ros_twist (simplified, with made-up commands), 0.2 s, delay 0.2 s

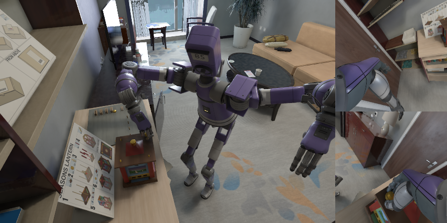R 462 -110 210, -1 -4 -100, 18 98 -4, 22, tips 15 27 124, 24 63 126, 6 65 125, -10 41 66. L 300 500 368, 0 0 -100, -100 0 0, 96, tips 15 12 123, 21 -106 124, 4 -106 125, -13 -107 122. Base. Camera 860 422 893, -57 -53 -63, -66 75 -4

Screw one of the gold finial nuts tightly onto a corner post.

right_twist: {linear: {x: 0.003, y: -0.002, z: 0.002}, angular: {x: 0.00, y: 0.00, z: -1.62}}
right_gripper: {position: 0.004}
right_thumb: {thumb_x: 0.007, thumb_y: 0.037, thumb_z: -0.013}
right_index: {index_x: -0.005, index_y: -0.023, index_z: -0.006}
right_middle: {middle_x: 0.000, middle_y: -0.023, middle_z: -0.010}
right_ring: {ring_x: 0.000, ring_y: 0.000, ring_z: -0.007}
left_twist: {linear: {x: 0.000, y: 0.000, z: 0.000}, angular: {x: 0.00, y: 0.00, z: 0.00}}
left_gripper: {position: 0.096}
left_thumb: {thumb_x: 0.000, thumb_y: 0.000, thumb_z: 0.000}
left_index: {index_x: 0.000, index_y: 0.000, index_z: 0.000}
left_middle: {middle_x: 0.000, middle_y: 0.000, middle_z: 0.000}
left_ring: {ring_x: 0.000, ring_y: 0.000, ring_z: 0.000}
cmd_vel: {linear: {x: 0.000, y: 0.000}, angular: {z: 0.00}}
